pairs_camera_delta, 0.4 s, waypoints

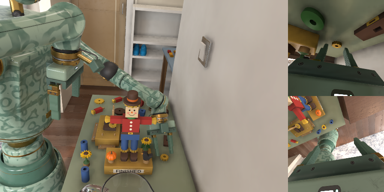R -209 18 581, -17 86 48, -12 47 -87, 110. L 82 226 870, 12 98 -14, 95 -8 30, 50. Base. Camera 635, 8 -87 -48

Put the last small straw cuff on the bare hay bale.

R: position x=+0 y=+0 z=+0 | L: position x=+3 y=+14 z=-1 rotation rx=+0.2 ry=-0.1 rz=-0.1 grip=-18 | base forward=+0 left=+0 turn_left=+0.0
